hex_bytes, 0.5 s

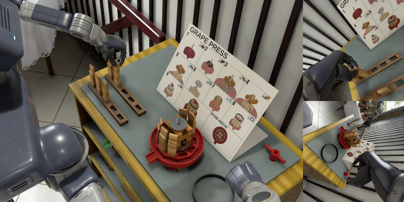R 253 905 500, 46 82 34, -59 0 81, 29, tips 15 16 125, 15 77 125, 6 43 74, -10 41 66, -21 39 60. L -130 991 1075, 0 100 0, -84 0 -54, 2, tips 15 -37 124, 25 -54 125, 5 -54 125, -10 -40 61, -21 -40 56. Base. Camera 1143, 0 75 66, 100 0 0

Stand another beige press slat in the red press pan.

800800800800800800B2A800800800800800800800800800800800800800800800BC98146EF8167FEB9FFFF80B7F37FE8008008008008008008027F37D97FA8057DB800800800
